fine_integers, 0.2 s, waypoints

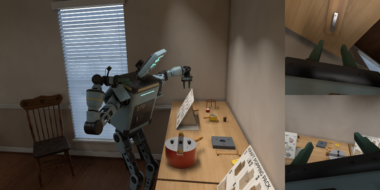R 255 -320 525, 81 58 -7, 57 -74 35, 110. L 22 832 206, 1 -1 -100, -61 -79 0, 47. Base. Camera 1296 -1366 838, -64 72 -27, 76 65 -5
25465,-31991,52492,-19164,-10286,-20070,11000,2164,83216,20588,29692,-10116,137,4671,0,0,0

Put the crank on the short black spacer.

25463,-32041,52478,-19161,-10280,-20070,11000,2204,83125,17588,29695,-10119,146,4671,-1,-15,0
